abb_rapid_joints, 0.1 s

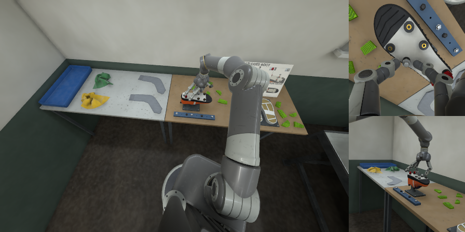R joints -13 61 24 65 -44 69 -132, 689 306 178, 0 0 -100, -88 48 0, 28, tips 0 -27 176, 30 126 155, 0 24 178, -30 126 155. Torso joints 882. Camera 0 187 934, 44 23 -87, 45 -89 0
MoveAbsJ [-13.2,60.6,24.0,65.1,-43.6,69.4,-131.6], vmax, fine, tool0;
g_MoveTo 28.1;
Set_thumb [0.0,-27.1,176.0];
Set_index [30.3,126.3,155.2];
Set_middle [0.0,24.3,177.8];
Set_ring [-30.3,126.3,155.3];
Set_torso [882.2];

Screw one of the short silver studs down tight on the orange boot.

MoveAbsJ [-13.2,60.6,24.0,65.1,-43.5,69.4,-131.2], vmax, fine, tool0;
g_MoveTo 26.0;
Set_thumb [0.0,-23.1,176.1];
Set_middle [0.0,22.2,178.3];
Set_ring [-30.3,126.5,155.1];
